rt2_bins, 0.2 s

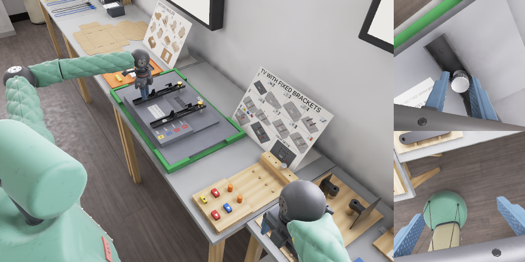R 519 -293 290, 0 0 -100, 0 -100 0, 110. L 604 707 91, 0 0 -100, 71 71 0, 31. Camera 161 -462 1019, 39 61 -69, 84 -54 0

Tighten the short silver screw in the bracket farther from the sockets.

0 128 128 128 128 128 128 0 128 128 128 128 128 172 182
